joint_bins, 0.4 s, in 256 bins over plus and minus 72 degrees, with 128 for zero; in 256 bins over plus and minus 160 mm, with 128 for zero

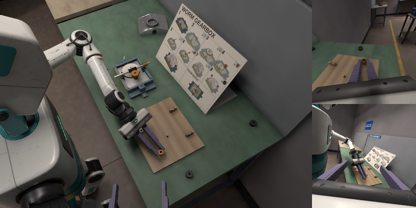R joints -31 34 65 134 -45 81 -55, 280 -266 234, 47 87 -12, 88 -45 14, 128. L joints 79 29 -100 117 -142 30 44, 417 -128 42, 29 -79 -54, -94 -34 1, 19. Torso joints 338. Base. Camera 250 -445 936, 25 48 -84, 88 -48 -2

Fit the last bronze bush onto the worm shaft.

128 128 128 128 128 128 128 255 155 137 125 137 171 140 127 1 128 128 128 128
